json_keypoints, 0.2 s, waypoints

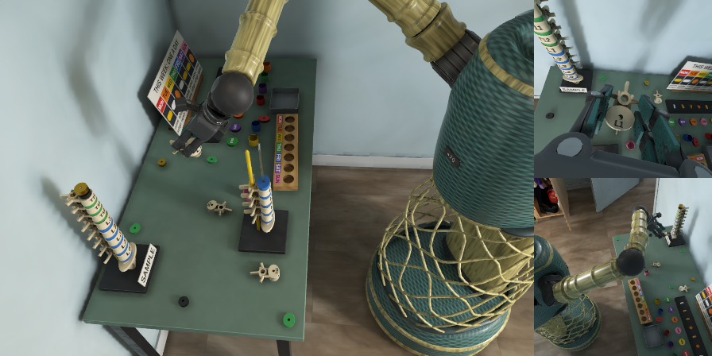R 832 -203 358, 51 -38 -77, -60 -80 0, 43. Base. Camera 800 554 1063, -13 -63 -77, -96 28 -7
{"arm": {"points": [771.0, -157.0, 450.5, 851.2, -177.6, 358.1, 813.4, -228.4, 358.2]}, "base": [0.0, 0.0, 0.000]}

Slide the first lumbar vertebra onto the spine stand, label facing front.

{"arm": {"points": [731.8, -139.6, 482.4, 809.8, -158.8, 389.6, 781.8, -203.3, 390.1]}}
